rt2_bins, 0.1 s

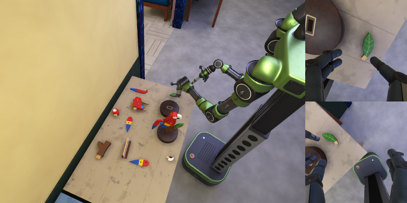R 435 -148 188, 24 4 -97, -42 -90 -15, 126, tips 0 -75 146, 12 74 147, -12 74 147. L 540 3 104, 8 3 -100, 55 -84 2, 60, tips 0 39 145, 12 -38 147, -12 -38 147. Base. Camera 135 945 1366, 34 -47 -82, -79 -61 2

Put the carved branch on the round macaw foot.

0 128 128 128 128 128 128 0 128 128 128 128 128 128 128 128 128 117 138 132 131 122 120 134 128 128 128 128 128 128 128 128 128 128 128 128
